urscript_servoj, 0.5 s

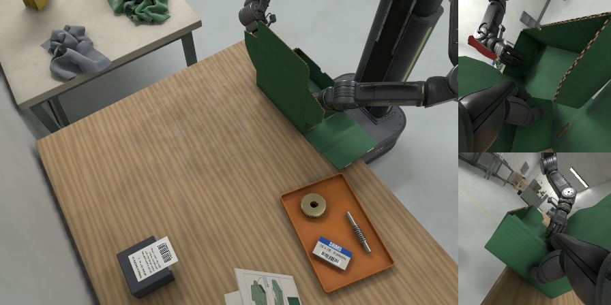R joints 33 34 -52 89 -89 58 114, 456 -52 818, 0 25 -97, -1 97 25, 8, tips 14 34 103, 19 54 104, 3 56 103, -10 56 102, -22 62 92. L joints 45 53 -70 97 84 -42 -65, 494 171 822, 32 2 -95, 0 100 2, 0, tips 25 -40 102, 17 -44 105, 3 -36 100, -10 -35 100, -23 -47 91. Torso joints 754. Base. Camera 1035 694 1872, -21 -45 -87, -85 52 -6
servoj([0.5794, 0.5876, -0.9100, 1.5455, -1.5479, 1.0108, 1.9953]) # right
rq_move(229) # right
set_thumb([0.014, 0.034, 0.103]) # right
set_index([0.019, 0.054, 0.104]) # right
set_middle([0.003, 0.056, 0.103]) # right
set_ring([-0.010, 0.056, 0.102]) # right
set_little([-0.022, 0.062, 0.092]) # right
servoj([0.7926, 0.9180, -1.2216, 1.7003, 1.4608, -0.7313, -1.1310]) # left
rq_move(255) # left
set_thumb([0.025, -0.040, 0.102]) # left
set_index([0.017, -0.044, 0.105]) # left
set_middle([0.003, -0.036, 0.100]) # left
set_ring([-0.010, -0.035, 0.100]) # left
set_little([-0.023, -0.047, 0.091]) # left
set_torso([0.754])
set_base([0.000, 0.000, 0.0000])

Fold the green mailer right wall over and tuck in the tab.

servoj([0.5808, 0.5860, -0.9071, 1.5459, -1.5428, 1.0103, 1.9998]) # right
rq_move(254) # right
set_thumb([0.016, 0.064, 0.085]) # right
set_index([0.017, 0.039, 0.098]) # right
set_middle([0.003, 0.051, 0.102]) # right
set_ring([-0.009, 0.053, 0.101]) # right
set_little([-0.021, 0.059, 0.092]) # right
servoj([0.7884, 0.9191, -1.2196, 1.7017, 1.4665, -0.7231, -1.1391]) # left
set_thumb([0.016, -0.070, 0.082]) # left
set_index([0.016, -0.022, 0.092]) # left
set_middle([0.004, -0.034, 0.099]) # left
set_ring([-0.010, -0.035, 0.099]) # left
set_little([-0.022, -0.047, 0.091]) # left
set_base([0.000, 0.000, 0.0001])
